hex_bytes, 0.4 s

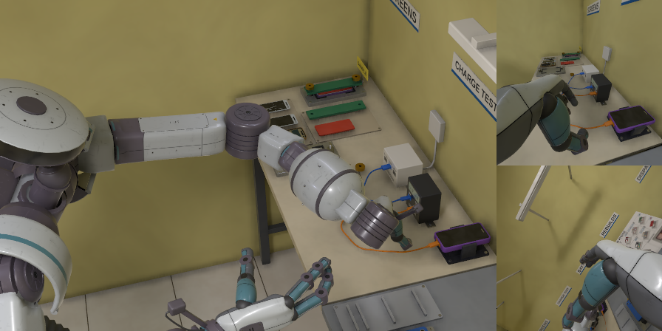R -3 981 944, 33 -8 94, 94 -6 -34, 119, tips 21 -14 152, 30 130 154, 6 130 155. L 292 1364 1402, 48 86 18, 27 5 -96, 38, tips 22 -18 143, 23 -98 144, 9 -54 93. Base. Camera 1483, -4 63 78, 100 7 0

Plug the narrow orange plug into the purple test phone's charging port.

80080080080080080000080080080080080080080080080072C7DB5C5800800800AE980F7FE7FF800800800800800800800800800
